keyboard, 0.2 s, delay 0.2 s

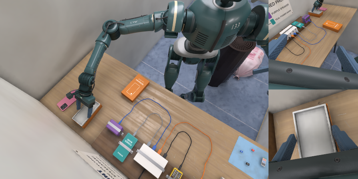R -323 827 271, -26 80 -54, -81 12 57, 80. L 470 534 286, -93 37 -4, 9 34 94, 110. Base. Camera 891, -4 90 44, 100 4 0

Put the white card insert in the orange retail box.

R> d1 f1 w1 i1 j2 x5
